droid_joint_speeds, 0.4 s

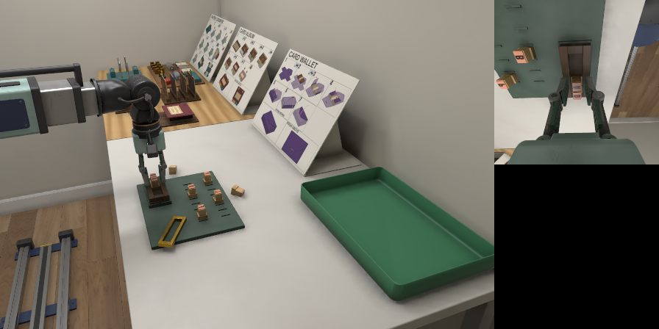R joints 80 87 54 14 0 -87 100, 144 -519 860, 1 0 -100, 0 100 0, 28. Torso joints 626. Base. Camera -765 -445 1367, 83 -30 -47, -35 -94 -2

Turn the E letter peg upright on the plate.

[-0.29, 0.07, 0.067, 0.068, -0.31, -0.35, 0.49, 0.56, 0.000, 0.000, 0.000, 0.000]
